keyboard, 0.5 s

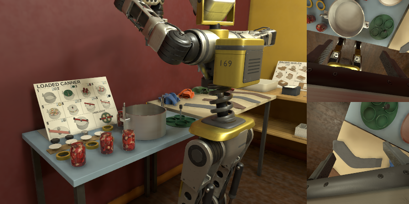R 337 164 1431, -9 99 -7, -99 -8 14, 110. L 16 2 1232, 0 100 0, 73 0 69, 110. Base. Camera 469, 0 24 97, 100 0 0

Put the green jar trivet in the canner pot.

R> a48 f37 s19 k4 q3 j4
